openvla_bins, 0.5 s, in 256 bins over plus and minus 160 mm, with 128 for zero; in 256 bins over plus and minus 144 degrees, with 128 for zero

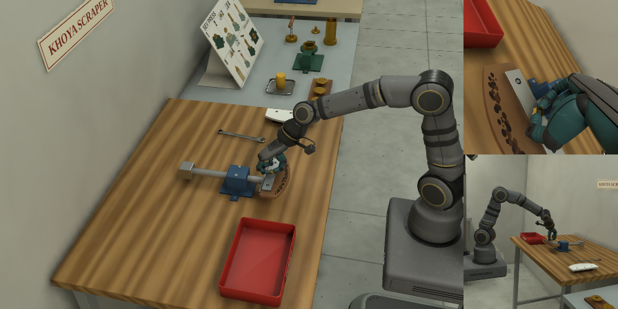R 112 54 1424, 8 76 64, -99 13 -3, 3, tips 15 28 90, 15 48 91, 6 38 53. Base. Camera 1023, -6 -77 -63

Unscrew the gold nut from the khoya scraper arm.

128 129 126 125 87 94 0 128 128 128 128 128 128 128 128 128 128 128 128
